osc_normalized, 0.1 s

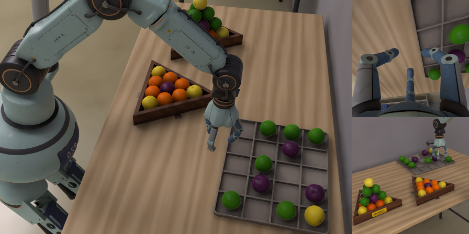R 514 43 111, -4 2 -100, 71 -70 -4, 57, tips 0 -37 147, 31 19 147, -31 18 147. Base. Camera 614 -895 1113, -17 69 -70, 97 24 0

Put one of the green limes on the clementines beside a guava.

[0.055, -0.127, 0.000, -0.005, -0.013, -0.111, 0.20, 0.000, 0.000, 0.000, 0.000, 0.000, 0.000, 0.000, 0.000, 0.000, 0.000, 0.000, 0.000]
